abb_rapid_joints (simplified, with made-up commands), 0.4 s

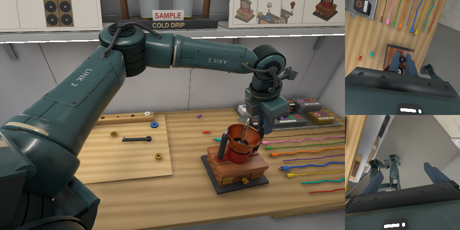R joints -3 117 35 124 -50 98 -134, 290 -299 1080, 0 0 -100, 0 -100 0, 110. L joints 107 22 -106 82 -78 64 15, 565 38 947, 25 -23 -94, -69 -73 0, 17. Torso joints 313. Base. Head 35 35. Camera 102 50 1257, 67 46 -58, 57 -82 0
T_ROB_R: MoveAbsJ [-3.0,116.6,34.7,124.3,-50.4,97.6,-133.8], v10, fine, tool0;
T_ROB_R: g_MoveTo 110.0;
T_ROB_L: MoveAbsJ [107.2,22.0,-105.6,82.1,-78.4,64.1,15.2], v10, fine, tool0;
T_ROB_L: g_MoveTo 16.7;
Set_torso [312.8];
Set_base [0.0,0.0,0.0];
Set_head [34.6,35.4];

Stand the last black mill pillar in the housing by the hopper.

T_ROB_L: MoveAbsJ [106.1,22.0,-106.1,82.3,-79.2,63.1,15.4], v40, fine, tool0;
T_ROB_L: g_MoveTo 0.0;
Set_base [0.0,0.1,0.0];
